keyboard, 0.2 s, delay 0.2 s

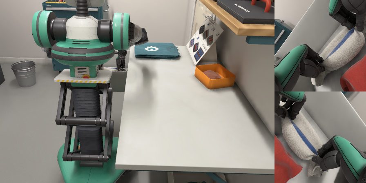R -134 877 1840, 4 99 -11, -28 12 95, 1, tips 26 35 124, 21 56 127, 3 47 126, -13 47 121, -27 49 110. L -297 873 1850, -5 98 18, -33 15 -93, 3, tips 14 -37 124, 23 -56 127, 1 -53 127, -13 -48 122, -27 -49 110. Base. Camera 1520, 1 51 86, 100 -2 0

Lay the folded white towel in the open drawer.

R> x1 L> x3
